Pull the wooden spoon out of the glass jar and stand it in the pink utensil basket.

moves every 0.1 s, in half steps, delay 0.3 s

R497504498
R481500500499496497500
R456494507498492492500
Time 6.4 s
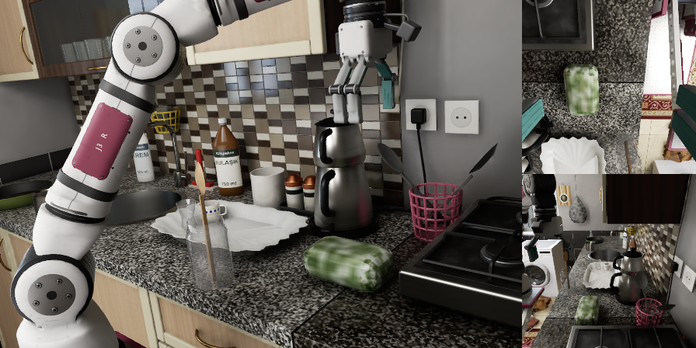C515 R542536447499600500435499424120e457502436

R434490521497486486500
R420490536496480484500
R411490547495478481500
R407492554495478481500
R409496555495478481500
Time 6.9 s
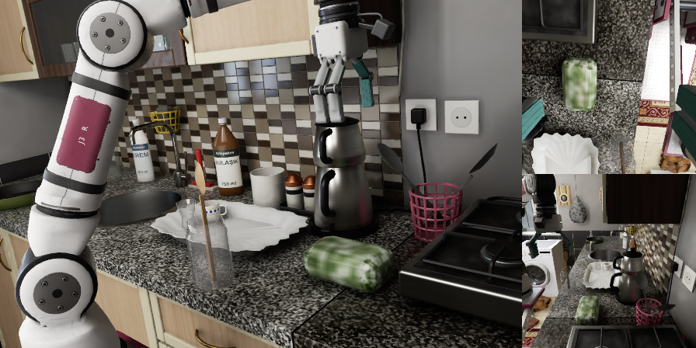C515 R531534452508600498443503418120e439493435

R410502558495476481500
R408504557495476481500
R410508554495478481500
R410512554495478481500
R409516551494478483500e460502481
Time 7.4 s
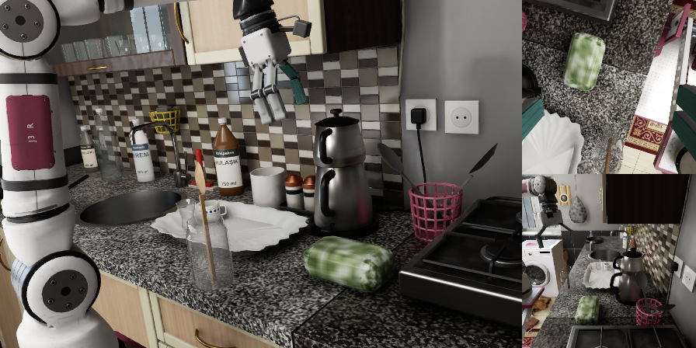C515 R508534466525597497461507408120e415488427

R408520550494478483500e455504490
R408526545495478481500e456506495
R404532543495476481500e457506491
R407536535496476484500e463508492
R409540532496478484500e466508491
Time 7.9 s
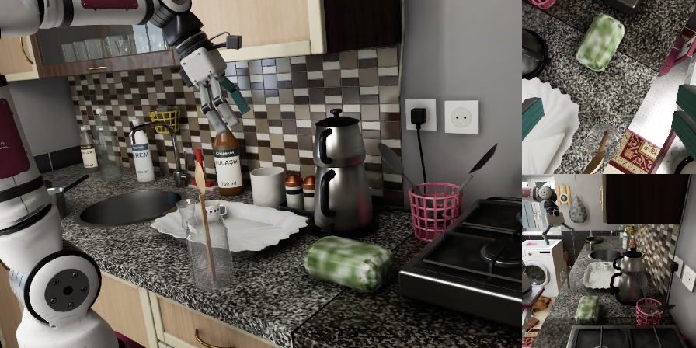C515 R481538482546589499485507401120e393489414

R410544526496478484500e473508491
R417544518496480484500e474508494
R428540511497482486500e479508497
R443534506498488492500e490502501
R457528502499490495500
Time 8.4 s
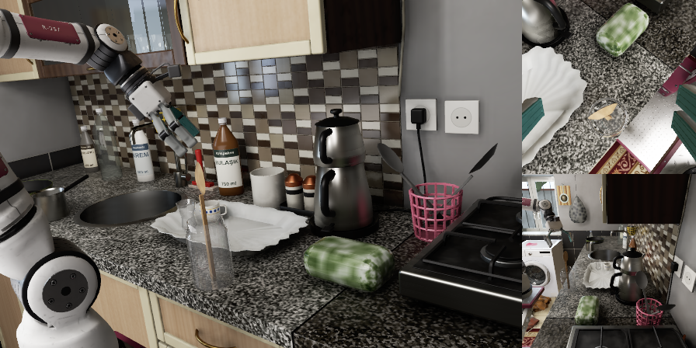C515 R457549490560580506506502400120e378494406

R475518499499494497500
R488508497
R497502498500500500500
R499500497
hold
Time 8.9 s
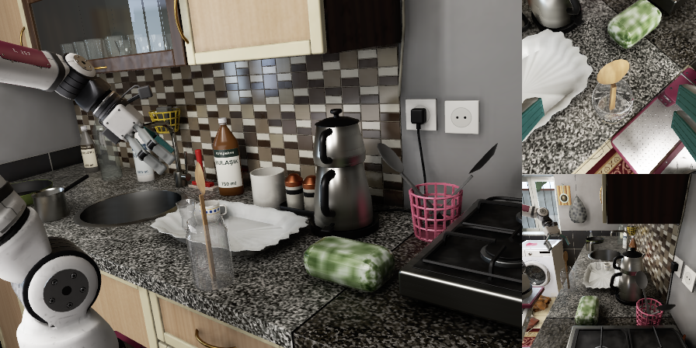C515 R448555492564576509514500401120e373496403

hold
hold
R499500495
hold
hold
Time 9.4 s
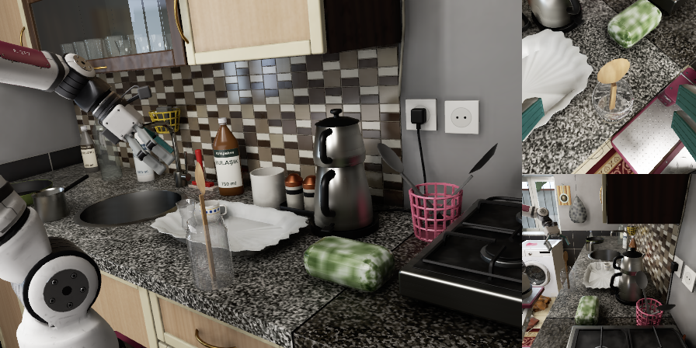C515 R448555492564576509514500401120e373496403

R499506495500500500490
R502526492
R510550492500500500460
R520570493500500500465e524484542
R526576495500500500460e529480552
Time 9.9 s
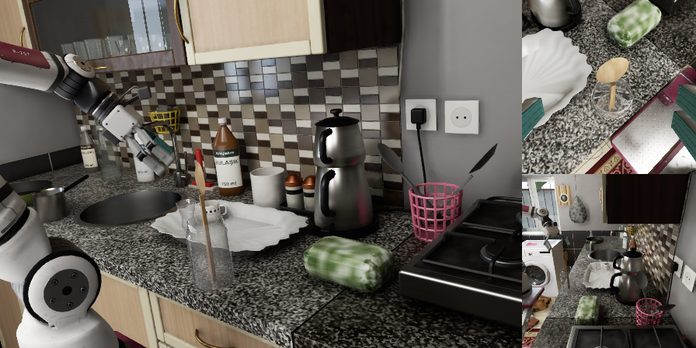C515 R448557491564576509514500401111e373496403

R533568496500500500477e537478555
R533558499500498500487e543478556
R531546500
R525536501
R519526500502500501500
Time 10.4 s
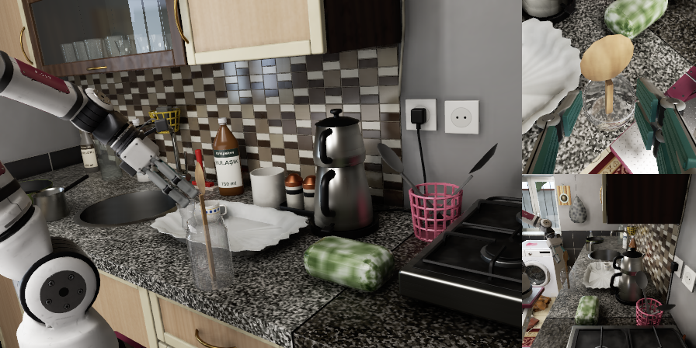C515 R455573491564576509514500401052e376494410

R513518498
hold
hold
R499500497
R499500497500500500460
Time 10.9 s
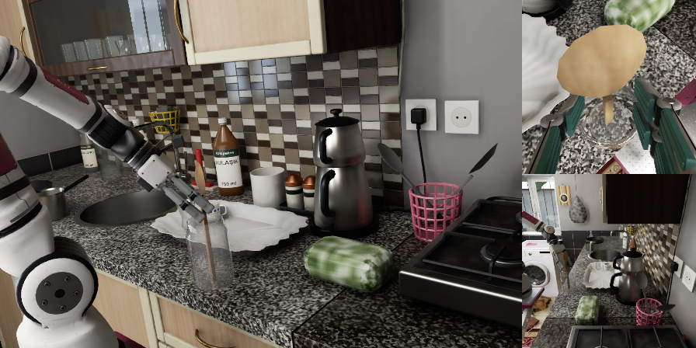C515 R460581492564577509514500401050e382491417

R499500497500500500460
R499500495500500500460
R499500495500500500461
hold
R499500497
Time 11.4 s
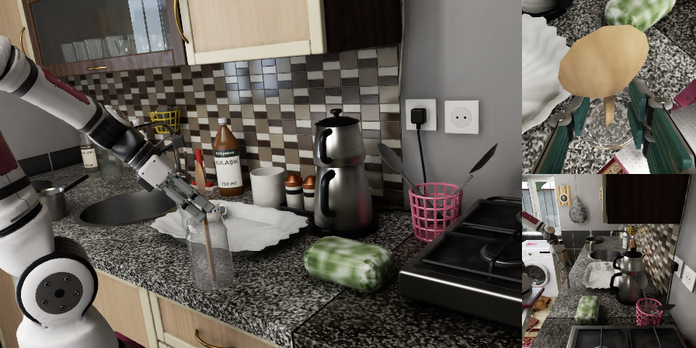C515 R460581492564577509514500401028e382491417

hold
hold
hold
R499486497
R499470497
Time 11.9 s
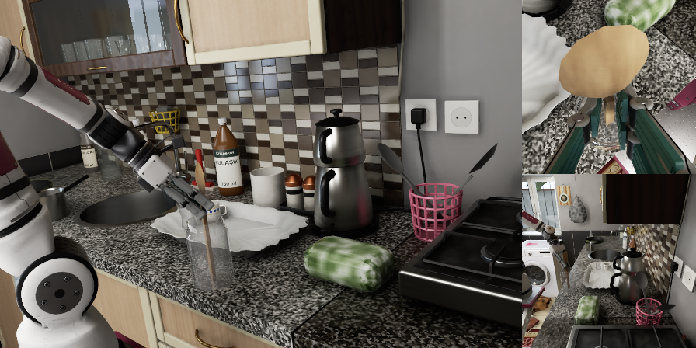C515 R461581492564577509514500401015e382491417

R499452497
R499438495e500500493
R498422496e498500492
R499408497e502500492
R499402497
